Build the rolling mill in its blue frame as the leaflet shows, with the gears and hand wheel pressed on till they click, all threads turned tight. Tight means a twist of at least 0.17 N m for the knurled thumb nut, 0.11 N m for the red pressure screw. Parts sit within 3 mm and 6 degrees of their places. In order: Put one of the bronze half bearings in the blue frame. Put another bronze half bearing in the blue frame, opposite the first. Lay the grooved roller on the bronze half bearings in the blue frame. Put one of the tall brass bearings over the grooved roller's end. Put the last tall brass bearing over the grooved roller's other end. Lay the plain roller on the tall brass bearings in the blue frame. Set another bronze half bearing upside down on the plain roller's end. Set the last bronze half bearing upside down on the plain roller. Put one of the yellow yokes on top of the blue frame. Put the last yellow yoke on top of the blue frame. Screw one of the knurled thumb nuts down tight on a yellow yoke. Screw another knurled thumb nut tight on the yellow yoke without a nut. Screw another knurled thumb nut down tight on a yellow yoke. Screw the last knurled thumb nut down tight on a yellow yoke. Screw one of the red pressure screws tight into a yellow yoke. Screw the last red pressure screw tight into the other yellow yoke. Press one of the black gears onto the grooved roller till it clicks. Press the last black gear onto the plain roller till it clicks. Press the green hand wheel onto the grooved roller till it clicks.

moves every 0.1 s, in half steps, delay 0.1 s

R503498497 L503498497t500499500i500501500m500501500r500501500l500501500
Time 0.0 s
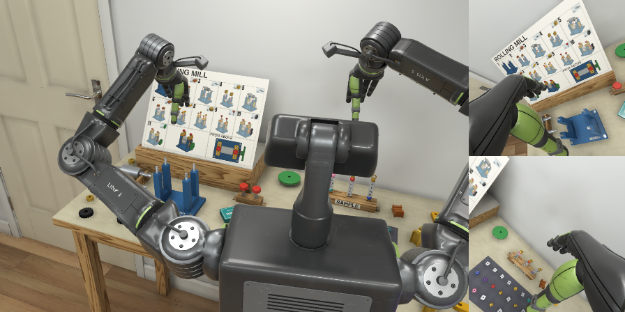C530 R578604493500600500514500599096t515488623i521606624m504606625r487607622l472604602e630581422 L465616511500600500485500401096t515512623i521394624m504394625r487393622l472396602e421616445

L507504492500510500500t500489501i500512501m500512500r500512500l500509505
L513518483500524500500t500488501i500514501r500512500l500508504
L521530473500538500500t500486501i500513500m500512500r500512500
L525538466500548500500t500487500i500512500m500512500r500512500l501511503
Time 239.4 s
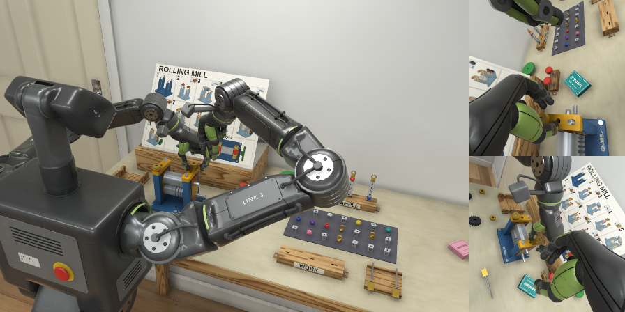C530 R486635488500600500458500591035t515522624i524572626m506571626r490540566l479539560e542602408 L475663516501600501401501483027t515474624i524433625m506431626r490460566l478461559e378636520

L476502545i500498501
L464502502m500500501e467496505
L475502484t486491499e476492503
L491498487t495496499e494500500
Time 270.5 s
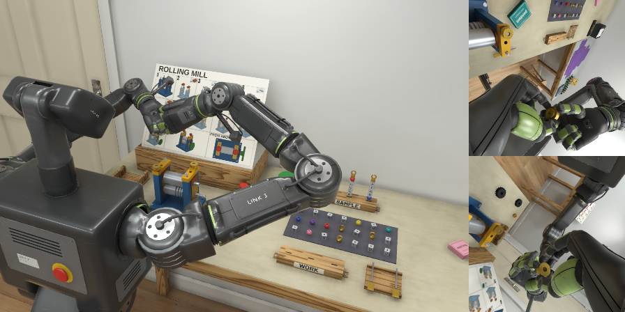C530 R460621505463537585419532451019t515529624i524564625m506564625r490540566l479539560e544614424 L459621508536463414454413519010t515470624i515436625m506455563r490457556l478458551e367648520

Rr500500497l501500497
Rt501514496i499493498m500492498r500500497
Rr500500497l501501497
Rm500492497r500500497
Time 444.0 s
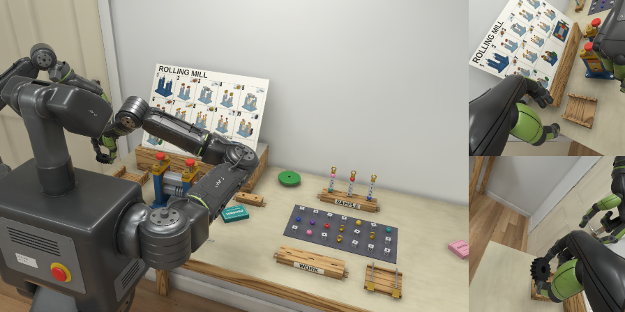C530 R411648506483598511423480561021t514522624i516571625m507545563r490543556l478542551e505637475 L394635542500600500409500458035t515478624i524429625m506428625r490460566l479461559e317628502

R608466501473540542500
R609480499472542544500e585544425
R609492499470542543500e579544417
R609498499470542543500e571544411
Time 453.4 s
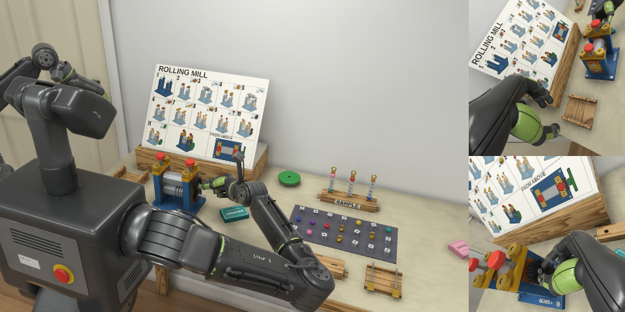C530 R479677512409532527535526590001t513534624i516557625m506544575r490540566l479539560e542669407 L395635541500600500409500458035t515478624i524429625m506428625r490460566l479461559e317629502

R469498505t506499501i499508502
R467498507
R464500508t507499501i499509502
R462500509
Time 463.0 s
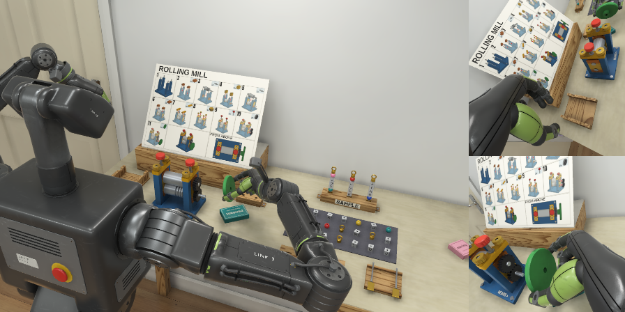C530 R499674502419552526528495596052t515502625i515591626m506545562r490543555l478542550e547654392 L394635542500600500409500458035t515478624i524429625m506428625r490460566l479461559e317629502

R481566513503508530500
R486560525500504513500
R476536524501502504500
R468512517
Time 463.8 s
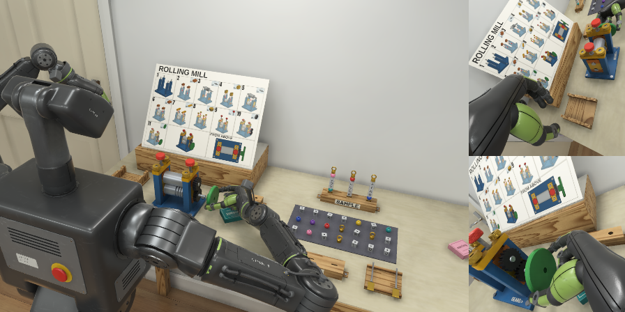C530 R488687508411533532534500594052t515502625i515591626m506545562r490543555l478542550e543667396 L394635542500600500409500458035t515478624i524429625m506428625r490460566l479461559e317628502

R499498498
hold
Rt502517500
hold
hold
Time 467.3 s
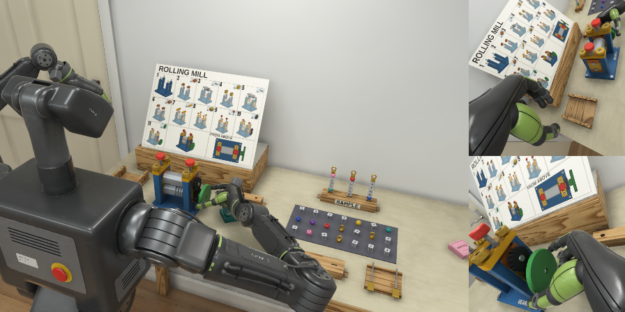C530 R481687511411534532534500594061t514495625i514597626m506545564r490543556l478541551e543667401 L394635542500600500409500458035t515478624i524429625m506428625r490460566l479461559e317628502

R522500488m500500506r500499504l501498504
R520498489m500500506r500499507l501499505
R512498493i500501500m500499505
Rr500499504l500500503
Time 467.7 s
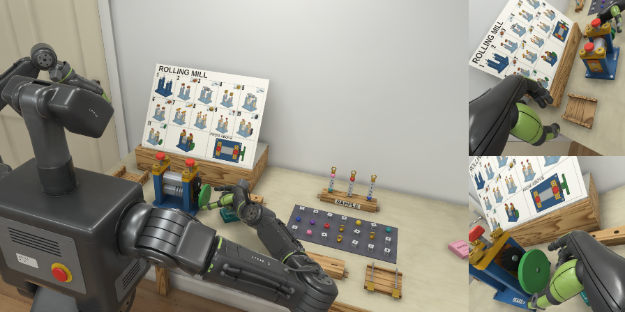C530 R486687509412534532534500594062t515495624i515599626m506544572r490541563l479539557e543667398 L394635542500600500409500458035t515478624i524429625m506428625r490460566l479461559e317628502

hold
Rm500500501l500500501
Rt500506500i500496500
Rt500512500i500491500
Ri500490500
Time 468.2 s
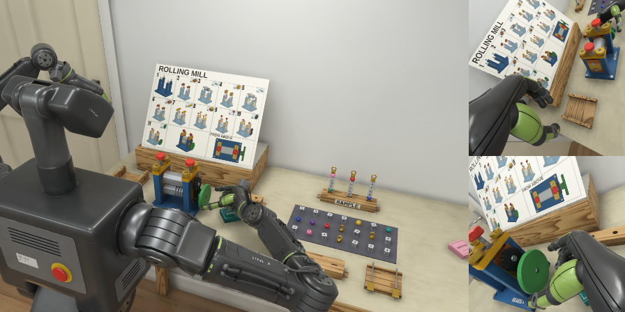C530 R486687509412534532534500594057t515498625i515596626m506544574r490540566l479539559e543667398 L394635542500600500409500458035t515478624i524429625m506428625r490460566l479461559e317628502

Rt500510499i500491499
Rt500510500i500491500
Rt500504500i500490500
Rt500504500i500495500
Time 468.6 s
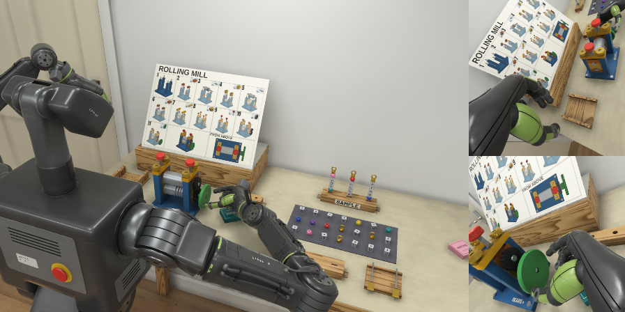C530 R486687509412534532534500594037t515512624i515584626m506544574r490540566l479539559e543667398 L394635542500600500409500458035t515478624i524429625m506428625r490460566l479461559e317628502

Rt500503500i500496500
Rt500498500i500499500
Rt500510499i501487498m500500499r500500499
Rt500501500i500498500m501500500r500500501
R496498499t500501500i500503500m500500501
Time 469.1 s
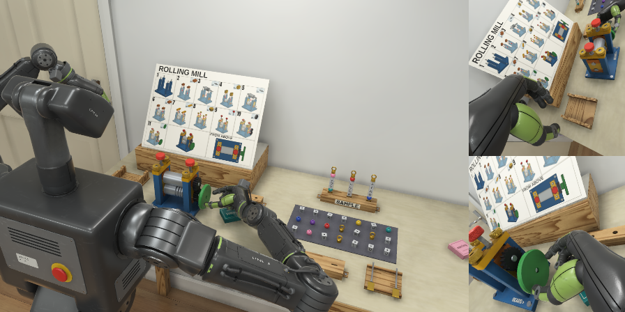C530 R486687509412534532534500594030t515514624i515576625m506544574r490540566l479539559e543667398 L394635542500600500409500458035t515478624i524429625m506428625r490460566l479461559e317628502

R491498502m500500501r500500501
R489498503
R489498501e505490510
R489498501e505490510
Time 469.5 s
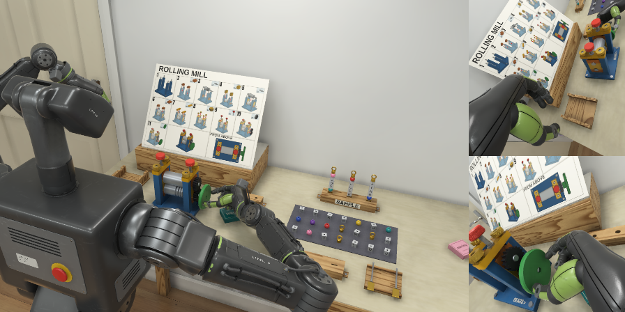C530 R485687509412534532534500594030t515516624i515578625m506544575r490540566l479539559e543667399 L394635542500600500409500458035t515478624i524429625m506428625r490460566l479461559e317628502

R487498502e502498509
R484498504
R480500502
R478500504
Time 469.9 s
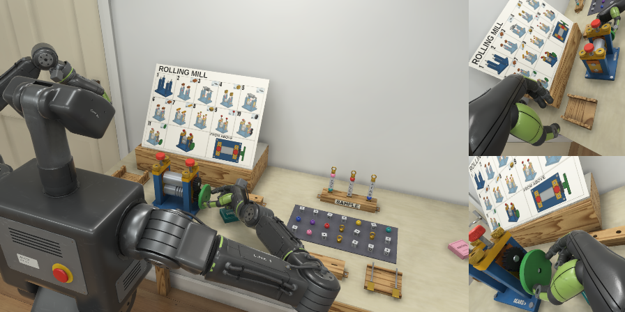C530 R485687509412534532534500594031t514515624i515578625m506544575r490540566l479539559e544665400 L395635541500600500409500459035t515478624i524429625m506428625r490460566l479461559e317628503

R475500505
hold
R474500505t503501501i501502501
hold
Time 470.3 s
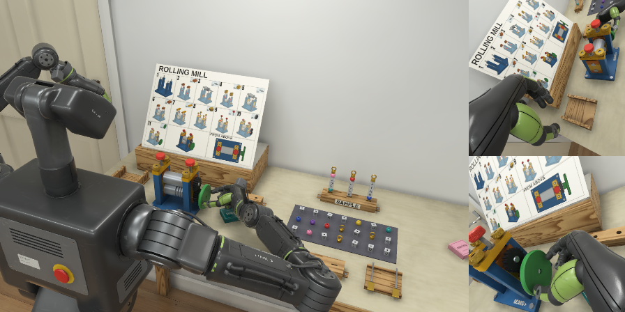C530 R484687510412534533535500594031t513514624i514577625m506544575r490540566l479539559e544665401 L395635541500600500409500459035t515478624i524429625m506428625r490460566l479461559e317629502

Ri501503501
R472502504t505502500
Ri502504501
Rt506503500
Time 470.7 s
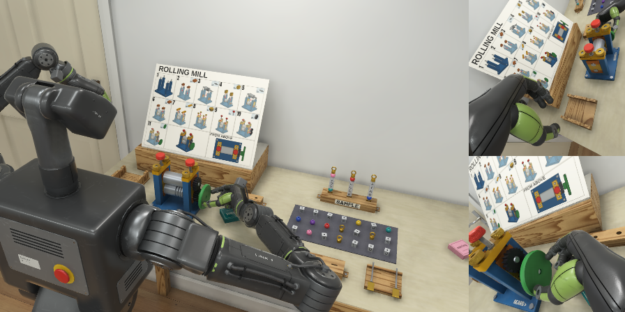C530 R484687510412535533535500594031t513514624i514577625m506544575r490540566l479539559e544665401 L395635541500600500409500458035t515478624i524429625m506428625r490460566l479461559e317629502

Ri502504501
R469502505i502504501
R467502507t506503501i502505501
R464502508
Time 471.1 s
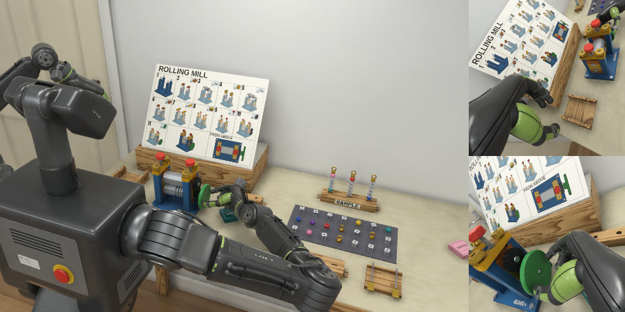C530 R484687510412535533535500594031t513514624i515577625m506544575r490540566l479539559e544665401 L395635541500600500409500458035t515478624i524429625m506428625r490460566l479461559e317629502

R460500509t507504501
Ri502506501
R460502509t508504500
hold
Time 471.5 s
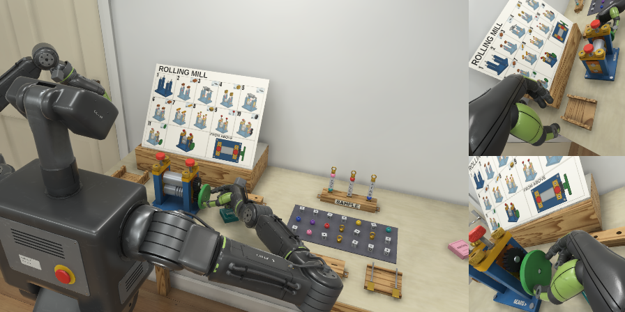C530 R484687510412535533535500594031t513515625i515577625m506544575r490540566l479539559e544664401 L395635541499600500409500459035t515478624i524429625m506428625r490460566l479461559e317629502

Rt509504500
R464502508t509498501i503512501
R479502502t510491501i504520500
R495500496501496504500t510489500i504522499
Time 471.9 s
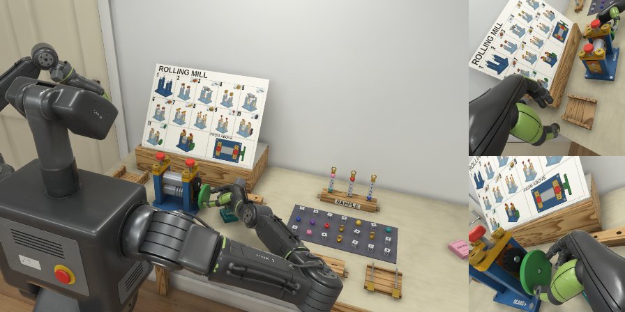C530 R484687510412535533535500594031t513515624i515577625m506544575r490540566l479539559e544664401 L395635541500600500409500458035t515478624i524429625m506428625r490460566l479461559e316629502

R516482490501496504500t509487500i503524498
R535458481t508487499i499503499
R549430477t498496500i497493501
R546412480t493501500i497490501
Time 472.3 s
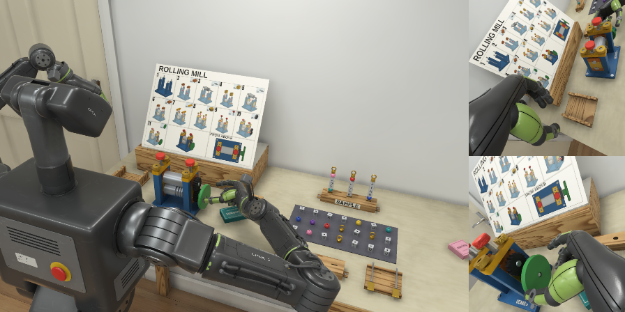C530 R488682508411533531533500594054t523501624i517598624m506544575r490540566l479539559e544663398 L393635542500600500409500458035t515478624i524429625m506428625r490460566l479461559e316629502

R542406485t493503500
R538410486
R533418487
R529430488
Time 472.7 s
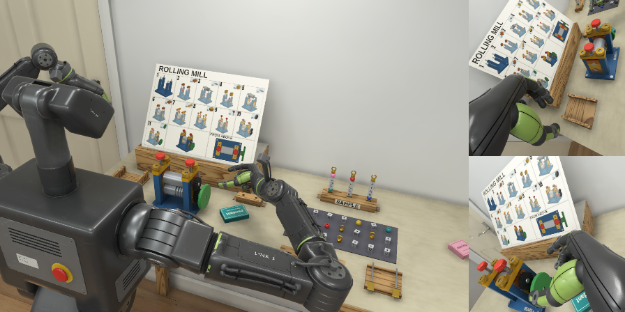C530 R498663504411533531533500594048t516504624i515590625m506544575r490540566l479539559e547653392 L394635542500600500409500458035t515478624i524429625m506428625r490460566l479461559e317628502

R524442488
R522450490
R512470493
hold
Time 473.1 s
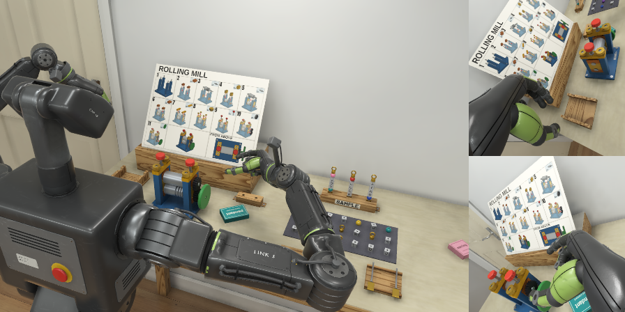C530 R503651502411533531533500594048t516504624i515590625m506544575r490540566l479539559e547648390 L394635542500600500409500458035t515478624i524429625m506428625r490460566l479461559e317629502

hold
hold
hold
hold
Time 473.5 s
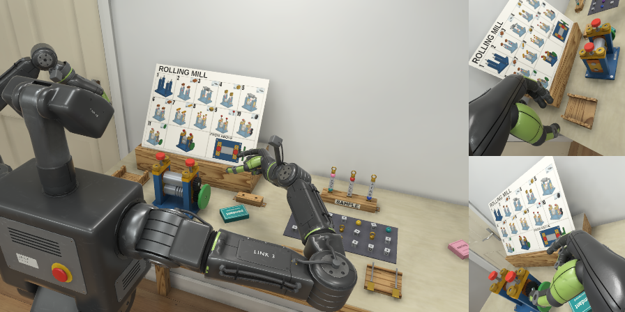C530 R503651502411533531533500594048t516504624i515590625m506544575r490540566l479539559e547648389 L394635542500600500409500458035t515478624i524429625m506428625r490460566l479461559e317629502

hold
hold
hold
hold
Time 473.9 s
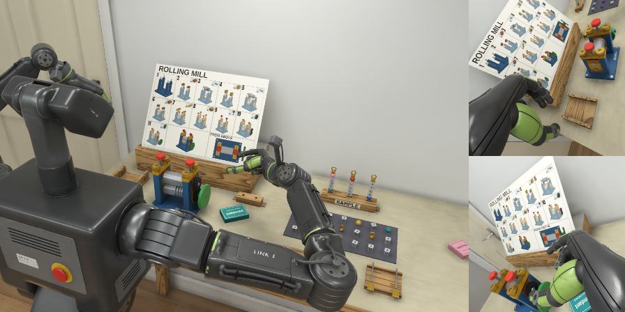C530 R503651502411533531533500594048t516504624i515590625m506544575r490540566l479539559e547648389 L394635542500600500409500458035t515478624i524429625m506428625r490460566l479461559e317629502

done
